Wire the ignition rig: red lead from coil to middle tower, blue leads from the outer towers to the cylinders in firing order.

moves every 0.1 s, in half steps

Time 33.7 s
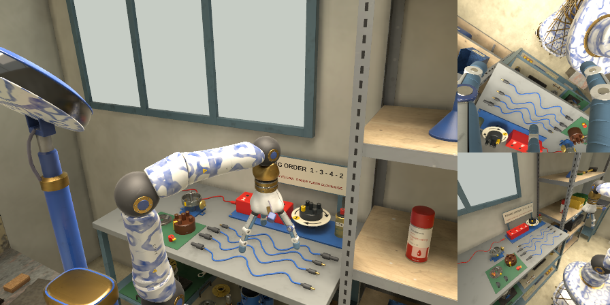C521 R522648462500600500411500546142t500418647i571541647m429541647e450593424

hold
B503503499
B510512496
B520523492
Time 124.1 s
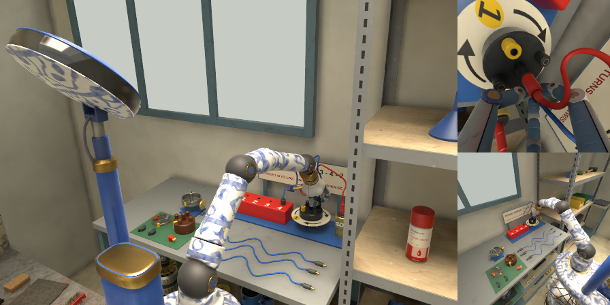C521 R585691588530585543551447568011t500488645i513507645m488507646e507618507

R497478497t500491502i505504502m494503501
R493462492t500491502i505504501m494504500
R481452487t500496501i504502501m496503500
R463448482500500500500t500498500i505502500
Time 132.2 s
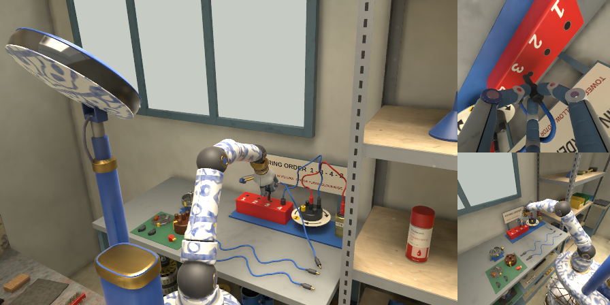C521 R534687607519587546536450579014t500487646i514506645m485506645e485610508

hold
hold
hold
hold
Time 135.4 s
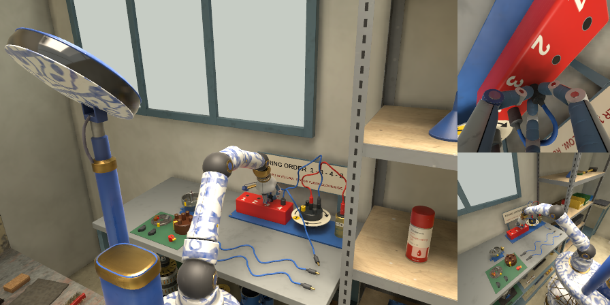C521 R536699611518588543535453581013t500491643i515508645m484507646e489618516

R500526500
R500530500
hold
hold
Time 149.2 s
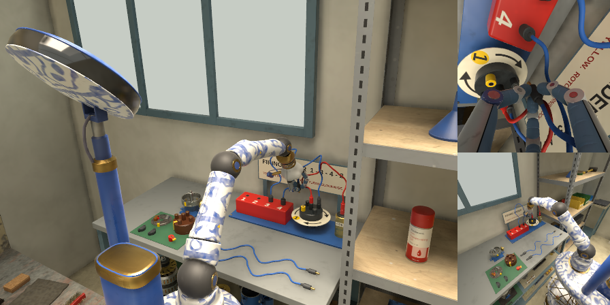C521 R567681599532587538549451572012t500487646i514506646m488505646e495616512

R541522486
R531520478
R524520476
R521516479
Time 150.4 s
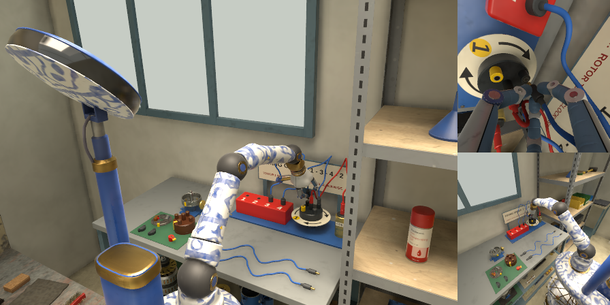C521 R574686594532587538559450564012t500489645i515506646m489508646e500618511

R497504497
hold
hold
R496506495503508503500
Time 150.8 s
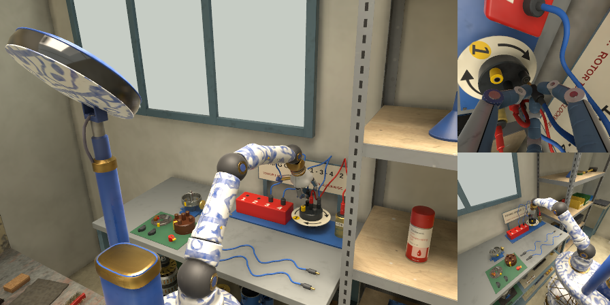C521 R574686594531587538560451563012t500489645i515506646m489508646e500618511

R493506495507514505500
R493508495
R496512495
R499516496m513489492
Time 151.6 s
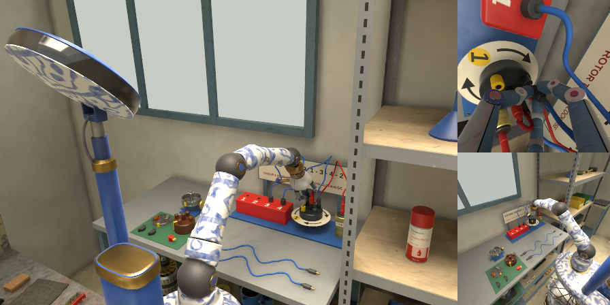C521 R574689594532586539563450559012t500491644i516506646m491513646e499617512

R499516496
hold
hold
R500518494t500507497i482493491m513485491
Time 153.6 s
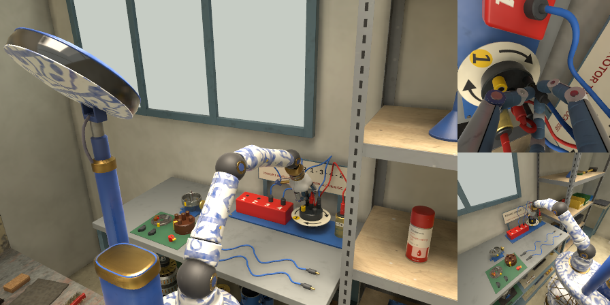C521 R574690594532586539563449559011t500494643i517505646m493515646e499617511

R502524496
R502528496
hold
hold
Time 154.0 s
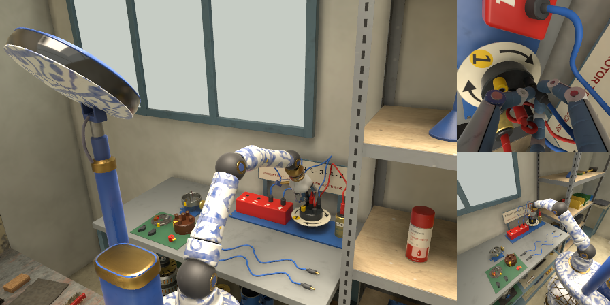C521 R574691593532586540563449558011t500494643i517505646m493515646e499617511

hold
hold
hold
R502516499t500507496i477492488m515480488
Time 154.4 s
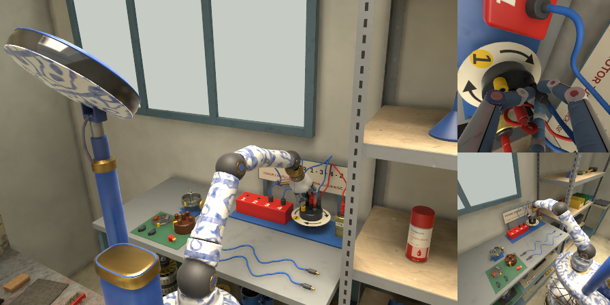C521 R574691593532586540563449558011t500494643i517505646m493515646e499617511

R499510498t500511493i473488483m521479483
R499506498t500506496i479492489m515483488e492502507
R497502500t500495501i492499496m502491496
R497500500t500487504i501504501m492497501
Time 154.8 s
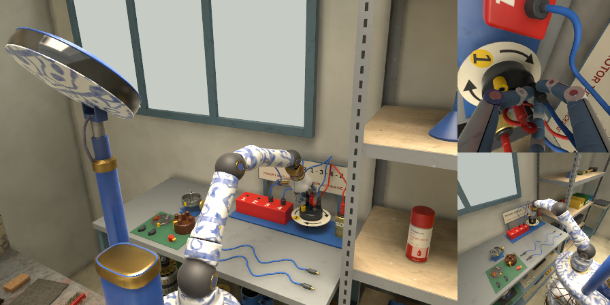C521 R574691593532586539564450558011t500492643i517503645m493514645e499617512

R499500498500500500500t500487503i501508501m490498501
R501494502492488497500t500489503i503507502m491497501
R502488506488478495500t500496501i501506501m491493500
R502490506490484495500i500502500m492493500
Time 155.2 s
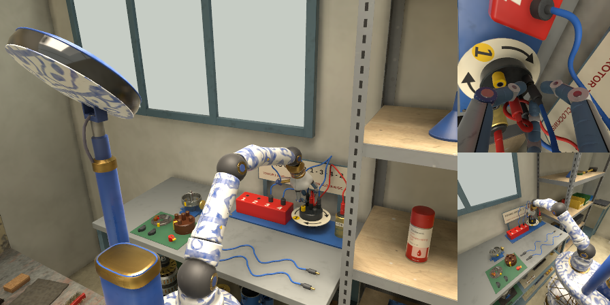C521 R574689594530588537557452567026t500479647i518510647m481510646e500619513

R501494502t500501500m498497500
hold
Rt500503500i498498500m502501501
Rt500505500i496497500m505500500
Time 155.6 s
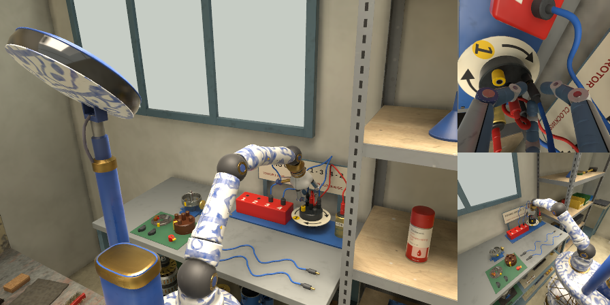C521 R574688594531588537556452568025t500480647i517510646m481508647e500619513

Rt500505500m505500500
Rt500505500i496498500m506499500
Rt500505500i496498500m505498500
Rt500501500i496498500m505498500
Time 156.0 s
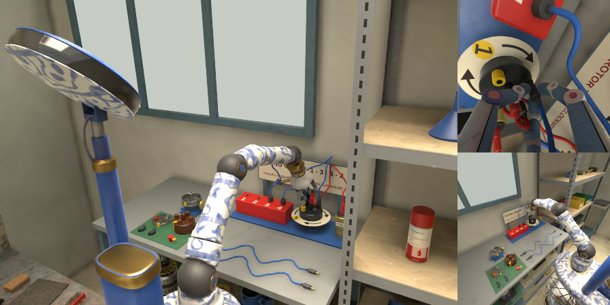C521 R574688594531588537556452568015t500486647i513508647m486508647e500619513

Rt500506497i493496496m507496496
Rt500519490i478487486m522487486
Rt500528482i468481473m533481473
Rt500530480i466480470m535480470
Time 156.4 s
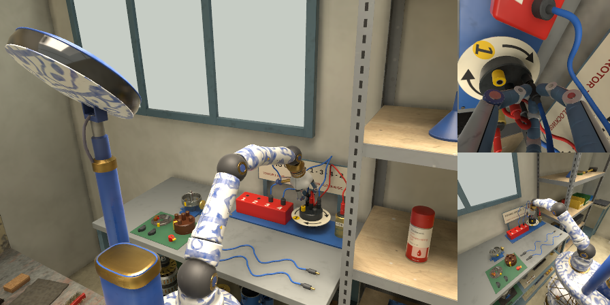C521 R574689594530588536556452568010t500488646i511506646m488507646e500619513

Rt500528481
hold
hold
R499504498
R499508498
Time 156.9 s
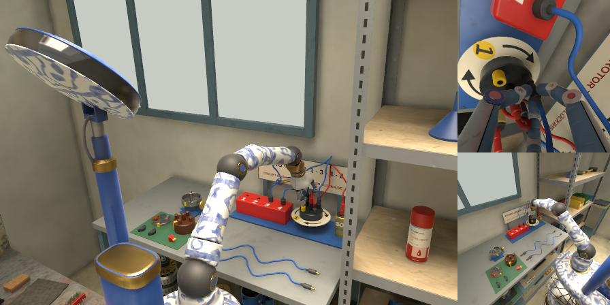C521 R574689594531588537556452568010t500489646i511506646m488508646e500619513

R499514498
R499518498
R499522498
R500526500
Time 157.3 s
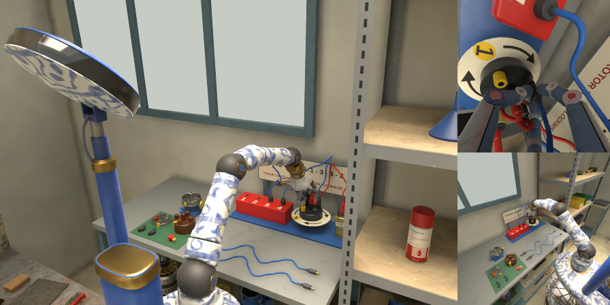C521 R574689594531587537555451568010t500490645i511507646m488509646e500618512

R500528500
R500532500
R500534500
R500538500
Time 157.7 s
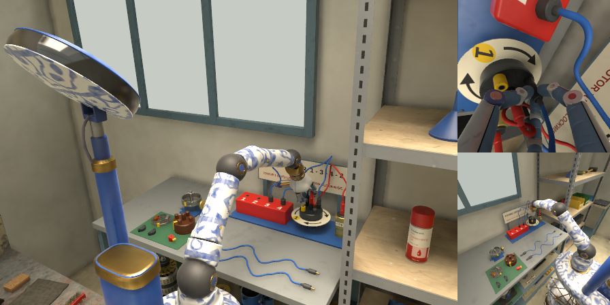C521 R574691594532587538555451567010t500492644i511509646m488510646e500619513

R499530498
hold
hold
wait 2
R500520500
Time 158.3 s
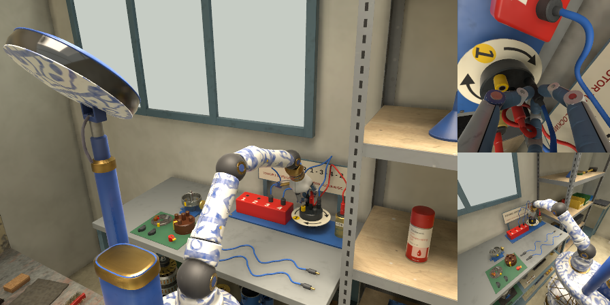C521 R574691594532587538555450567010t500493644i511509646m488511646e500618512

R499514498
R499506498
R499500498
R497496497
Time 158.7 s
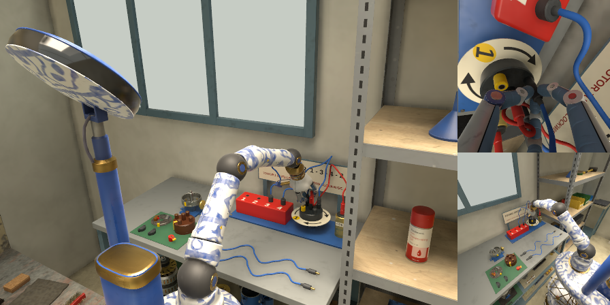C521 R574691594531588537556452568010t500492644i511508646m488510647e500619512

R497496497
R497496497
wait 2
R497498497t500522485i469481474m531480474
R497500497t500509493i482488487m518487487
Rt500494500i499498498m501497497
R497496497t500489502i506502500m495501500
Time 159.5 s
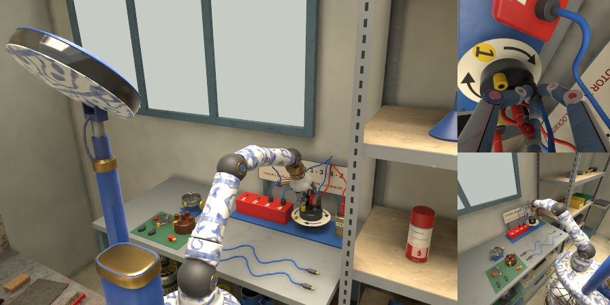C521 R574691594531588537556452568012t500489644i512508646m487509646e500618513

R496480495t500489502i507503500m494501500
R495458494t500492502i506502500
R489440491t500498500
R480432483t500497500i503502500m497502500
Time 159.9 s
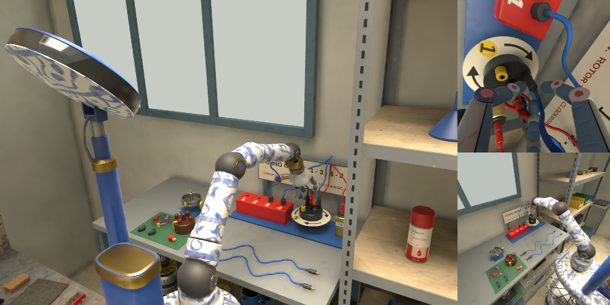C521 R572683593531588537556452568027t500479647i519510646m481511647e498616510

R453428467500500503500t500495500i504503501m495503500
R423438451502504509500m496502500
R406464444507516523500
R401490443511528540500
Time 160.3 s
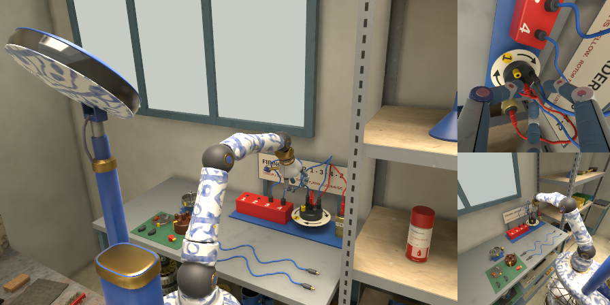C521 R558671584526589538562455564036t500474647i522513647m477513647e489604499

R406510449512532550500
R410518454509534553500
R415524460506534553500
R419528465505534554500
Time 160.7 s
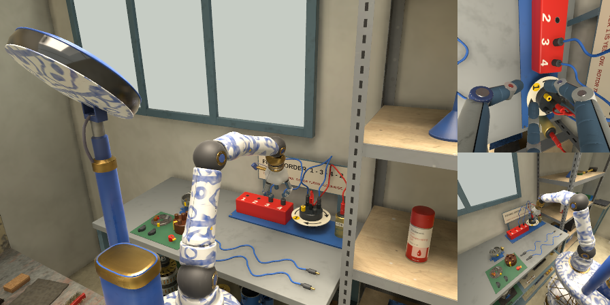C521 R541673575506591541585474546037t500474647i522513647m477513647e485598487

R422532465503534556500
R424534468499532554500m501500500
R425536472496532554500
R427538474495532555500
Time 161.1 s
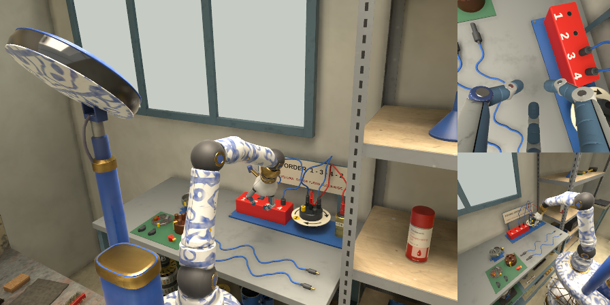C521 R521680567479587544597514520036t500474647i522513647m477513647e485596482

R427540474492532555500
R427542476491530553500
R424546479489528555500
R425550481486528554500
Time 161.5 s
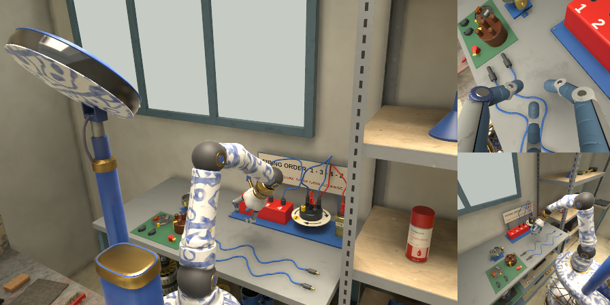C521 R505689562456578545586551496036t500474647i522513647m478513647e486597483

R422556486483526554500
R420560490482522553500e512522550
R422566499481520548500
R431566509483516541500
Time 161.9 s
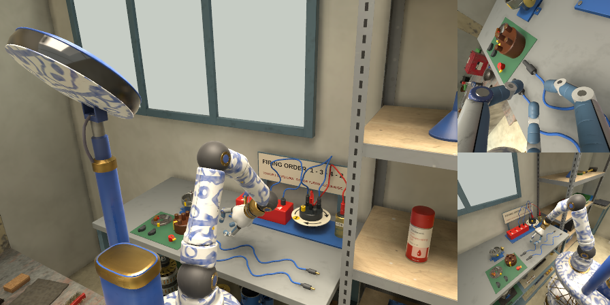C521 R488701560437563545559577474036t500474647i522513647m478513647e488601493

R448560519490510528500
R467548526496504511500
R482526519
R495508507
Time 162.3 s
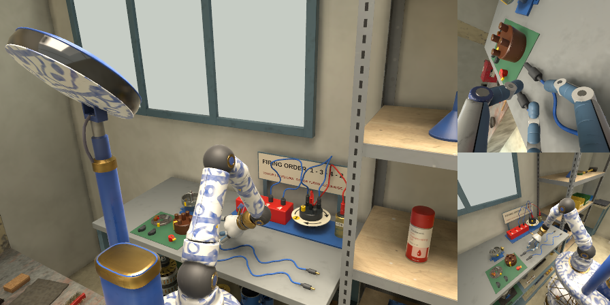C521 R479711564432557545547582468036t500474647i522513647m478513647e491607503

hold
hold
R491508508501500502500
R480518517503500503500
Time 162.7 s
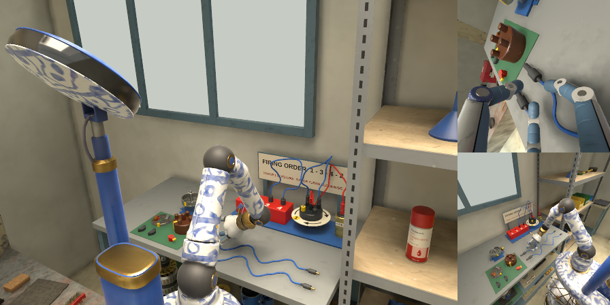C521 R479712565432557546547582468036t500474647i522513647m478513647e491608503

R477522522504500505500
R476522521502500506500
R479518518
R482514516501500502500
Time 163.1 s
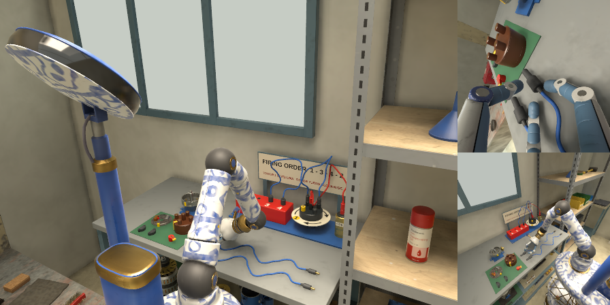C521 R474716569430554546544584469036t500474647i522513647m478513647e492612509

R484512512
R487510509
R490508506
R492508507t500503500i497499500m502499500
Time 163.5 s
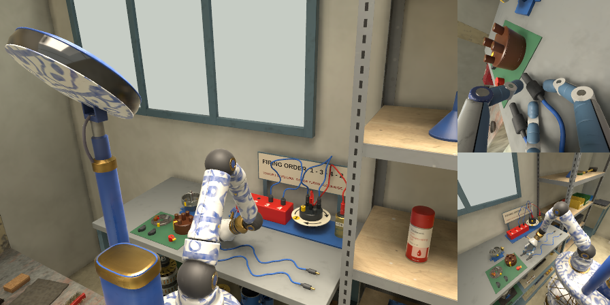C521 R471718571429553547544585470034t500474647i522511646m478511646e491613510

R494508505t500505500i495499500m504499500
Rt500505500m504500501
R500506500t500505500i496500501m504501501
R500506500t500505500i496500501m504501501
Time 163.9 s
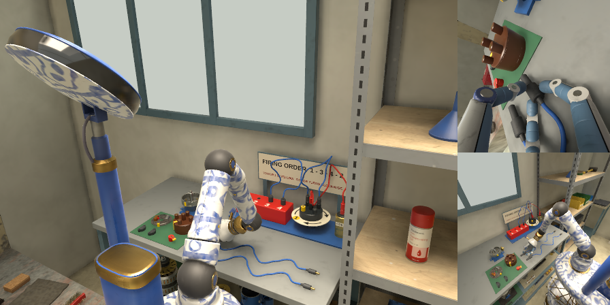C521 R470719572429553547544585470024t500479647i518507646m482507646e491614511

R500508500t500505500i500503501m505501501
Rt500505500m500504500
Rt500502499i495502499m503503499
Rt500505497i491500497m507500497
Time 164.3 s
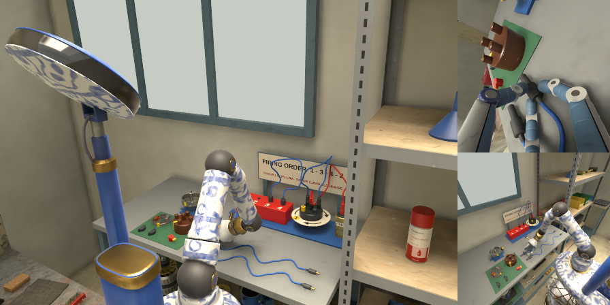C521 R470719572429553547544585470020t500482647i517506646m483506646e491614511

R500506500t500508496i487497495m512498496
Rt500508496m512498495
hold
hold
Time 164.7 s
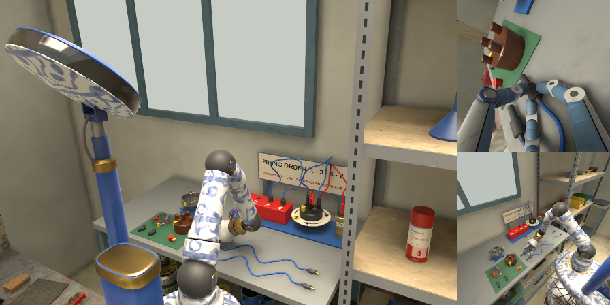C521 R470719572429553547544585470017t500483646i515505646m485505645e491614511

R501494502t500510495i486497494m513497494
R503482500502500499500t500511495i486496493m514497494
R504468502506496492500m514495494
R505456503511492482500t500508496i486494493m513494493
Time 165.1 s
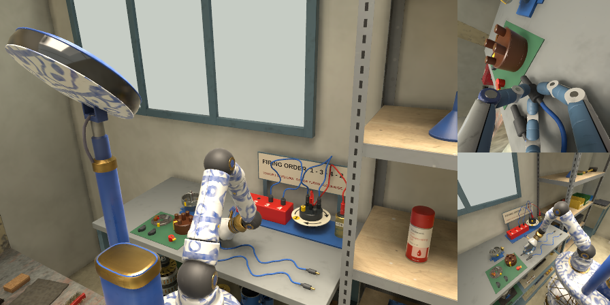C521 R470716572430554547546584472015t500486645i514506645m486507645e490612509

R511444506516486470500
R518436511523482462500i486493493
R524436516524478458500
R530442519522476455500
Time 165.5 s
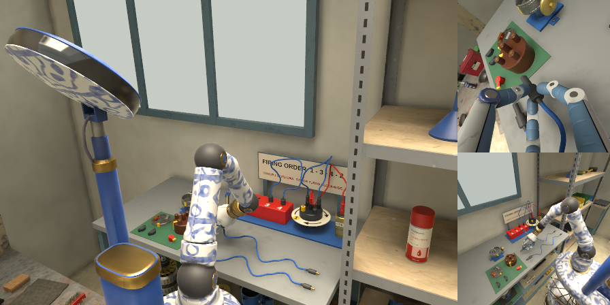C521 R474704574440564548569572491014t500485645i514506645m485506645e484603498

R535448522522474452500
R535454522522474455500
R538460525519474455500
R539464527517472453500
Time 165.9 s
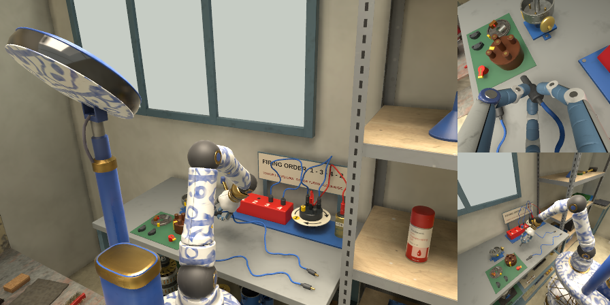C521 R482694579454575548588544516014t500485645i514506645m485506645e481599491

R539470527516470452500
R541474528515470453500
R542476530513470454500
R542478530510468454500
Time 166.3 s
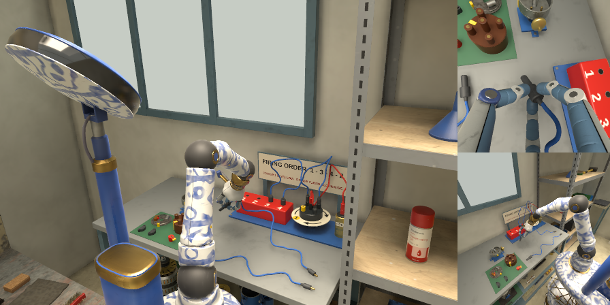C521 R491689586470582549591509540014t500485645i514506645m485506645e479598490

R543482531508466451500
R543484531506468452500
R544486536505468454500e488510523
R546488537503466452500e487514527
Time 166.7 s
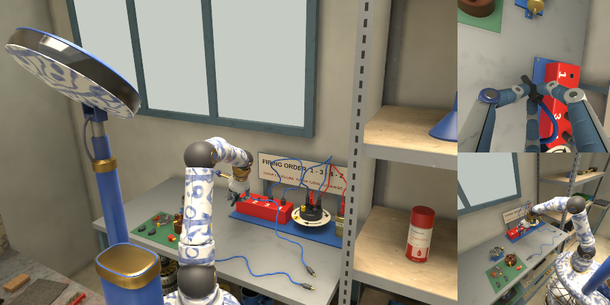C521 R501685592488587548577477560014t500485645i513506645m485506645e478600493

R547492539501466452500
R550494542499466453500
R552498548498466454500
R552502550496468456500
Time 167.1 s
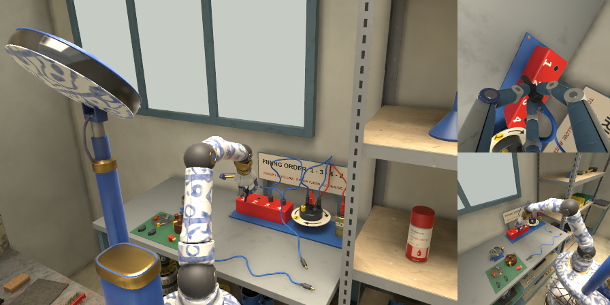C521 R512684602506588547547456577014t500485645i513505645m485505645e477604501

R548506549497476466500
R541510547499486480500
R531514542
R522514534500500497500
